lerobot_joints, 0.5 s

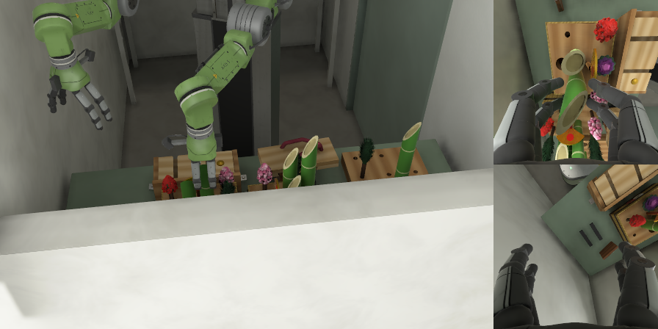R joints -5 6 74 34 118 150 41, 564 -154 304, 0 0 -100, 14 99 0, 126, tips 18 -74 147, 18 74 147, -18 74 147, -18 -74 147. L joints -2 2 70 23 40 -118 66, 570 181 190, 0 0 -100, -91 -42 0, 36, tips 18 26 146, 18 -26 147, -18 -26 146, -18 26 146. Torso joints 803. Base. Camera 1433 644 1188, -66 -27 -70, -35 94 -3
{"right_j1.pos": -5.1, "right_j2.pos": 5.7, "right_j3.pos": 74.3, "right_j4.pos": 33.6, "right_j5.pos": 118.5, "right_j6.pos": 149.7, "right_j7.pos": 41.5, "right_grip.pos": 100, "right_thumb_x.pos": 18.4, "right_thumb_y.pos": -73.8, "right_thumb_z.pos": 146.7, "right_index_x.pos": 18.4, "right_index_y.pos": 73.7, "right_index_z.pos": 146.7, "right_middle_x.pos": -18.4, "right_middle_y.pos": 73.7, "right_middle_z.pos": 146.7, "right_ring_x.pos": -18.4, "right_ring_y.pos": -73.7, "right_ring_z.pos": 146.7, "left_j1.pos": -1.9, "left_j2.pos": 2.5, "left_j3.pos": 70.4, "left_j4.pos": 23.1, "left_j5.pos": 39.6, "left_j6.pos": -117.6, "left_j7.pos": 66.1, "left_grip.pos": 28, "left_thumb_x.pos": 18.5, "left_thumb_y.pos": 26.0, "left_thumb_z.pos": 146.3, "left_index_x.pos": 18.4, "left_index_y.pos": -25.8, "left_index_z.pos": 146.6, "left_middle_x.pos": -18.4, "left_middle_y.pos": -26.1, "left_middle_z.pos": 146.2, "left_ring_x.pos": -18.4, "left_ring_y.pos": 26.1, "left_ring_z.pos": 146.5, "t1.pos": 803.5, "forward.pos": 0.0, "left.pos": 0.0, "turn_left.pos": 0.0}

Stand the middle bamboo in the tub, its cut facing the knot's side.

{"right_j1.pos": -5.1, "right_j2.pos": 5.7, "right_j3.pos": 74.3, "right_j4.pos": 33.6, "right_j5.pos": 118.5, "right_j6.pos": 149.7, "right_j7.pos": 41.5, "right_grip.pos": 100, "right_thumb_x.pos": 18.4, "right_thumb_y.pos": -73.8, "right_thumb_z.pos": 146.7, "right_index_x.pos": 18.4, "right_index_y.pos": 73.6, "right_index_z.pos": 146.7, "right_middle_x.pos": -18.4, "right_middle_y.pos": 73.6, "right_middle_z.pos": 146.7, "right_ring_x.pos": -18.4, "right_ring_y.pos": -73.6, "right_ring_z.pos": 146.7, "left_j1.pos": -1.9, "left_j2.pos": 2.9, "left_j3.pos": 69.3, "left_j4.pos": 24.5, "left_j5.pos": 40.5, "left_j6.pos": -119.3, "left_j7.pos": 52.9, "left_grip.pos": 28, "left_thumb_x.pos": 18.1, "left_thumb_y.pos": 26.4, "left_thumb_z.pos": 146.2, "left_index_x.pos": 18.4, "left_index_y.pos": -26.6, "left_index_z.pos": 146.5, "left_middle_x.pos": -18.4, "left_middle_y.pos": -26.5, "left_middle_z.pos": 146.2, "left_ring_x.pos": -18.4, "left_ring_y.pos": 25.8, "left_ring_z.pos": 146.4, "t1.pos": 803.5, "forward.pos": 0.2, "left.pos": -0.1, "turn_left.pos": 0.0}
